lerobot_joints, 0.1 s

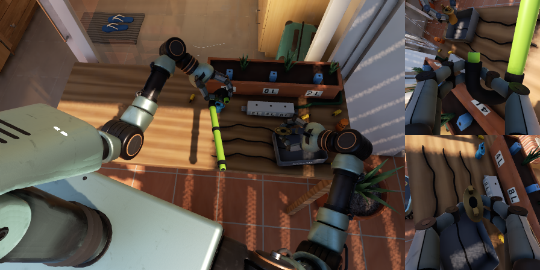R joints 14 27 91 70 -84 -9, 547 -235 127, 28 68 -68, 91 5 42, 18, tips 0 -18 144, 12 17 146, -12 18 146. L joints 36 -7 68 44 -96 -47, 596 -4 159, 0 -77 -64, -52 55 -65, 18, tips 0 18 145, 12 -18 146, -12 -16 145. Torso joints 818. Base. Camera 88 -165 935, 39 20 -90, 38 -92 -5
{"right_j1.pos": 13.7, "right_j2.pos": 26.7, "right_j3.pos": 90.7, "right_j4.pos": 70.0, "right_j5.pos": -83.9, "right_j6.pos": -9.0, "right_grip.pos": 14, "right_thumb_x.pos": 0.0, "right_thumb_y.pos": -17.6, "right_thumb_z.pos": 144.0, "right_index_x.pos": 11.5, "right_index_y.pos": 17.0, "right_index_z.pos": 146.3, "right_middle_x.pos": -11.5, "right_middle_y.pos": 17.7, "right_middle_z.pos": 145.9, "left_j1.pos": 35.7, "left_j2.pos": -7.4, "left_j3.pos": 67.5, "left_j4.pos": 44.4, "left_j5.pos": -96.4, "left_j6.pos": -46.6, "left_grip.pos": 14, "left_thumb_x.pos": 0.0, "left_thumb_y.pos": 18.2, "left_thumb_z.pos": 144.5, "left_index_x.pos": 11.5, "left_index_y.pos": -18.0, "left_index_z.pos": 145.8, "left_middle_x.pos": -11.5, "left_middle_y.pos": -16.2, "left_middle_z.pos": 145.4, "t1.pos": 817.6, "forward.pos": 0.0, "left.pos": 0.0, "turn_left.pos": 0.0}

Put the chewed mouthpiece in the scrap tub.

{"right_j1.pos": 13.1, "right_j2.pos": 30.8, "right_j3.pos": 87.0, "right_j4.pos": 72.5, "right_j5.pos": -80.5, "right_j6.pos": 4.7, "right_grip.pos": 2, "right_thumb_x.pos": 0.0, "right_thumb_y.pos": 16.9, "right_thumb_z.pos": 123.4, "right_index_x.pos": 11.5, "right_index_y.pos": -13.0, "right_index_z.pos": 130.3, "right_middle_x.pos": -11.5, "right_middle_y.pos": -11.4, "right_middle_z.pos": 132.2, "left_j1.pos": 35.8, "left_j2.pos": -7.4, "left_j3.pos": 67.5, "left_j4.pos": 44.4, "left_j5.pos": -96.5, "left_j6.pos": -46.5, "left_grip.pos": 3, "left_thumb_x.pos": 0.0, "left_thumb_y.pos": -17.0, "left_thumb_z.pos": 123.5, "left_index_x.pos": 11.5, "left_index_y.pos": 11.6, "left_index_z.pos": 131.1, "left_middle_x.pos": -11.5, "left_middle_y.pos": 10.2, "left_middle_z.pos": 132.3, "t1.pos": 817.6, "forward.pos": -0.2, "left.pos": 0.1, "turn_left.pos": 0.0}
